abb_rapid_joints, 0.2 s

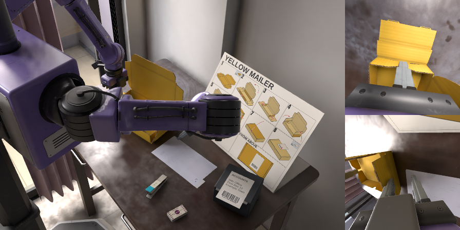R joints 93 53 50 100 -44 -40 27, 459 -177 52, -1 55 -84, 1 -84 -55, 44. L joints 114 7 24 100 -50 -34 -22, 456 129 43, 0 0 -100, 100 0 0, 0. Torso joints 776. Base. Camera -249 -766 957, 56 48 -67, 65 -76 0
T_ROB_R: MoveAbsJ [92.6,53.3,50.4,99.5,-43.7,-40.3,26.7], vmax, fine, tool0;
T_ROB_R: g_MoveTo 43.7;
T_ROB_L: MoveAbsJ [113.8,7.5,24.5,100.0,-50.0,-34.3,-22.0], vmax, fine, tool0;
T_ROB_L: g_MoveTo 0.0;
Set_torso [775.7];
Set_base [0.0,0.0,0.0];

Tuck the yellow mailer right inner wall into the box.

T_ROB_R: MoveAbsJ [91.8,51.0,51.4,99.7,-42.7,-38.0,26.6], vmax, fine, tool0;
T_ROB_L: MoveAbsJ [112.6,7.2,24.2,98.9,-50.2,-34.0,-22.2], vmax, fine, tool0;
T_ROB_L: g_MoveTo 5.0;
